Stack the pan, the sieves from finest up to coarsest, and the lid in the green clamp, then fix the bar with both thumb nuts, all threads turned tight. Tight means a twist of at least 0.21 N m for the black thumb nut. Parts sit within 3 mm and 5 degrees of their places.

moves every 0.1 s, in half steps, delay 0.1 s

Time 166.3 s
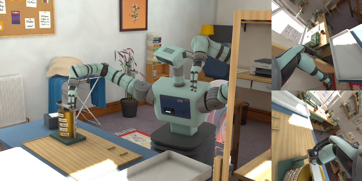C513 R413621687500600500488500401025t513520605i518558606m503557606e448588774 L563573603501600500529500596081t513510603i518411604m503410605e638563625

Rt500504499i499496499m500499499
Rt501516495i499488496m501495497
Rt503528489i499481492m501491495
Rt504531486i499479491m501489495
Rt503532486i499478491m500487495
hold
R502502502500512500500
R502502502500528500500
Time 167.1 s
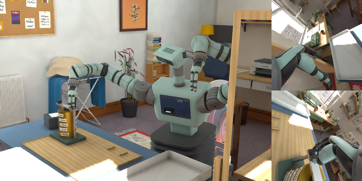C513 R413621687500600500488500401020t513522604i520554605m503555605e448588774 L563573603500600500529500596081t513510603i518411604m503410605e638563625

R502502502500558500500
R504502501500590500500
R502502502500604500500t506530487i495480492
R502502502500606500500
R502502502500606500500t508528488i496480492m502488495
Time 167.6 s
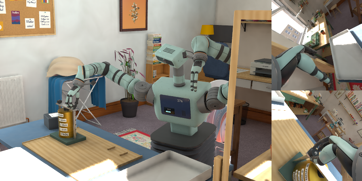C513 R413621687501600500431501427019t510523604i521554605m502555605e449586775 L563573603501600500529500596081t513510603i518411604m503410605e638563625

R503502504500608500500t506528489
R503504504500608500500t504528489i500479492m502489496e455530409
R504502501502600502500
R504500499503564504500
R504500499502522502500
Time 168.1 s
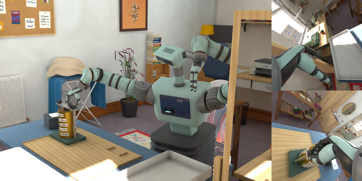C513 R413621687501600499402501519020t515522604i520555606m503555605e439593757 L563573603501600500529500596081t513510603i518411604m503410605e638563625

R504502501502504500500
Rt503524491i496482493m501490496
hold
Rt502520493i497484494m501492497
R504500501502490500500t501508498i500494498m500497499
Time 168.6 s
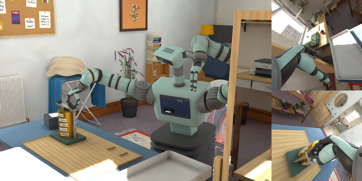C513 R413621687499600500404500529021t513522604i519555605m503555606e439593754 L563573603501600500529500596081t513510603i518411604m503410605e638563625

R504500501500480500500t500499500i501500500m500499500
R504502501500472498500i501501500m500501500
R502502502500464498500t500498500i501501500m500501500
R502502502500444498500t500498500i501501500m500502500
R502502502500424500500t499495500i500504500m500505500
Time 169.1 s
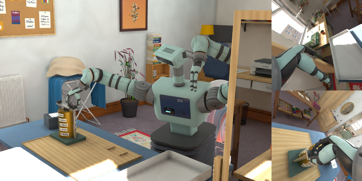C513 R413621687500600500400500509025t514520604i521558606m503557606e440593759 L563573603501600500529500596081t513510603i518411604m503410605e638563625

R502500502498414502500t499495500i498505500m501506499
R503500504498412500500t499497500
R501500504498412500500i497502499
R500500502498412500500i498501500m500501500
R500500502498412498500m500499500
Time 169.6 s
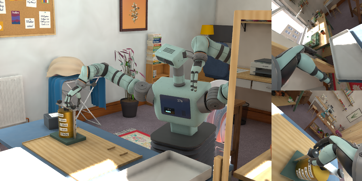C513 R413621687500600501423500436035t513516604i519562606m504563605e449587774 L563573603500600500529500596081t513510603i518411604m503410605e638563625

R500502502498416498500
R500502502498446500500
R500502502500480500500
R502500502
hold
